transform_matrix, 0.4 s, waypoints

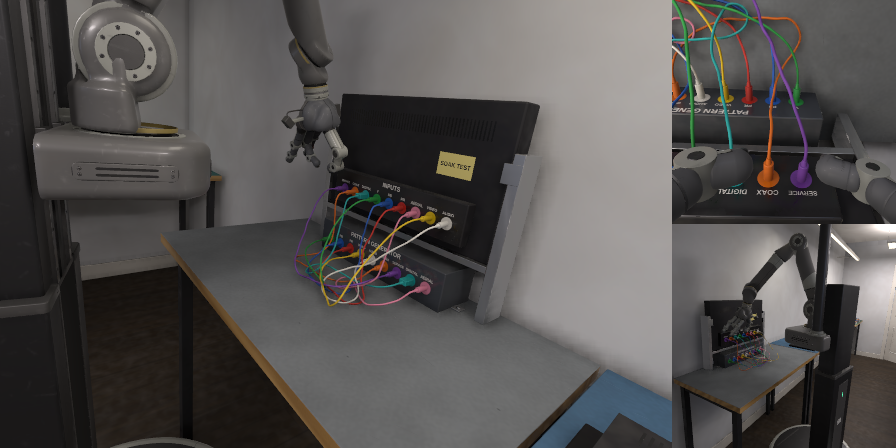R 483 236 257, 26 9 -96, -23 97 3, 44, tips 0 -35 159, 30 122 159, 0 33 160, -30 124 157. Base. Camera 93 -637 391, 43 85 -28, 90 -42 11
matrix: -0.937 -0.231 0.261 0.483 -0.215 0.973 0.089 0.236 -0.274 0.027 -0.961 0.257; gripper: 0.044; thumb: 0.000 -0.035 0.159; index: 0.030 0.122 0.159; middle: 0.000 0.033 0.160; ring: -0.030 0.124 0.157
base: 0.000 0.000 0.000

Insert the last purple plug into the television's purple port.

matrix: -0.917 -0.227 0.327 0.467 -0.209 0.974 0.087 0.147 -0.338 0.012 -0.941 0.301; gripper: 0.049; thumb: 0.000 -0.037 0.159; index: 0.030 0.125 0.157; middle: 0.000 0.035 0.160
